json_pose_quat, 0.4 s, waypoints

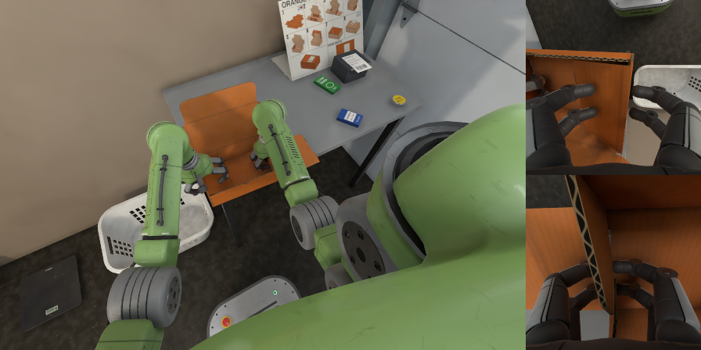R 499 -268 797, 4 -1 -100, 6 100 -1, 0, tips 19 -8 127, 18 5 126, -18 6 128, -18 -6 128. L 486 -56 860, 3 -21 -98, 6 98 -21, 46, tips 18 31 130, 18 -31 131, -18 -31 131, -18 31 131. Base. Camera 88 -31 1519, 45 -24 -86, -47 -88 0
{"right": {"position": [0.499, -0.268, 0.797], "rotation": [0.019, 0.031, 0.999, -0.004], "gripper": 0.000, "thumb": [0.019, -0.008, 0.127], "index": [0.018, 0.005, 0.126], "middle": [-0.018, 0.006, 0.128], "ring": [-0.018, -0.006, 0.128]}, "left": {"position": [0.486, -0.056, 0.860], "rotation": [0.016, 0.031, 0.994, -0.107], "gripper": 0.046, "thumb": [0.018, 0.031, 0.130], "index": [0.018, -0.031, 0.131], "middle": [-0.018, -0.031, 0.131], "ring": [-0.018, 0.031, 0.131]}, "base": [0.000, 0.000, 0.000]}

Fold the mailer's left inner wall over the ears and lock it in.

{"right": {"position": [0.496, -0.267, 0.784], "rotation": [0.014, 0.032, 0.999, -0.001], "thumb": [0.019, 0.005, 0.120], "index": [0.018, -0.014, 0.115], "middle": [-0.018, -0.015, 0.113], "ring": [-0.018, 0.015, 0.113]}, "left": {"position": [0.491, -0.056, 0.834], "rotation": [0.136, 0.032, 0.990, -0.023], "gripper": 0.047, "index": [0.018, -0.032, 0.131], "middle": [-0.018, -0.032, 0.131]}}
